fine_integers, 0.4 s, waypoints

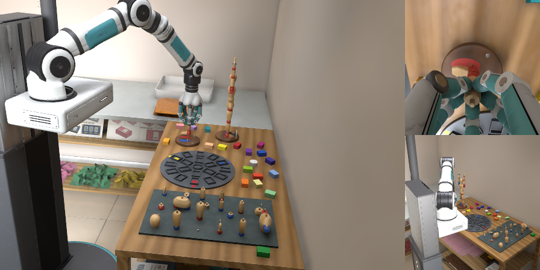R 364 565 95, -1 -2 -100, 77 -64 0, 14, tips 0 -15 146, 14 -5 146, 9 13 146, -9 13 146, -15 -5 146. Base. Camera 809 -1038 790, -21 89 -41, 96 26 6
36399,56522,9529,28318,13310,-252,1448,0,-1467,14593,1390,-496,14553,895,1262,14599,-925,1253,14586,-1454,-532,14610,0,0,0

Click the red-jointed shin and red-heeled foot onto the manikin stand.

36399,56522,9329,28193,13547,-240,19,0,-294,13897,-205,41,13555,-180,-226,13516,174,-232,13518,246,168,13510,-41,-29,1
